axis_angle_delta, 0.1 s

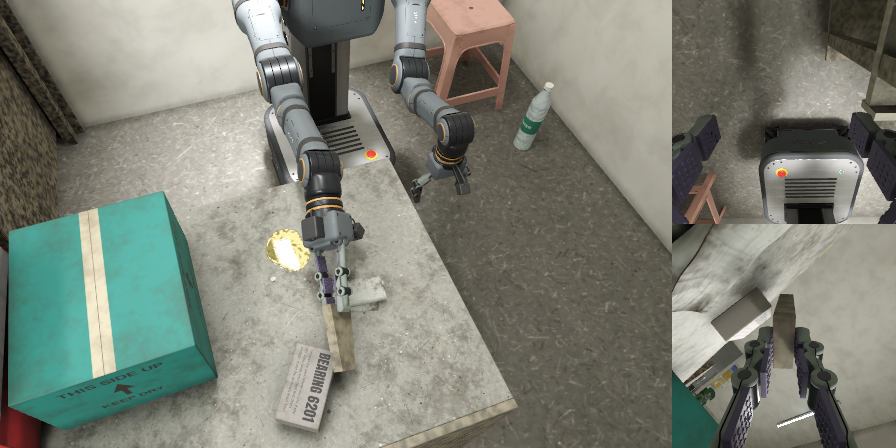R 901 -278 851, 93 -19 -32, 36 69 63, 17. L 597 96 598, 0 0 -100, 0 -100 0, 106. Camera 1212 -388 1590, -52 18 -84, 32 95 1

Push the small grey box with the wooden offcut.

right position: 0.1 -0.1 -0.7; gripper: 0.0
left position: 0.0 0.0 0.0; rotation: -0.47 -0.88 -0.05 0.1
